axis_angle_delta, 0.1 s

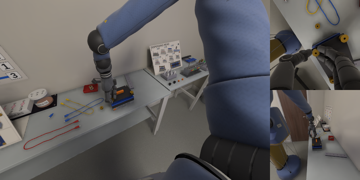R 604 -71 121, 0 0 -100, 90 -44 0, 16, tips 0 -20 176, 15 17 177, -15 19 178. Base. Camera 133 -37 592, 69 -29 -66, -39 -92 0

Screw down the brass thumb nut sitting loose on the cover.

position: 0.1 0.0 -0.1; rotation: 0.00 0.00 -1.00 23.5; gripper: 0.0; thumb: 0.0 0.9 -0.3; index: 0.0 -0.4 -0.1; middle: 0.0 -0.8 -0.2
base: 0.0 0.0 0.0
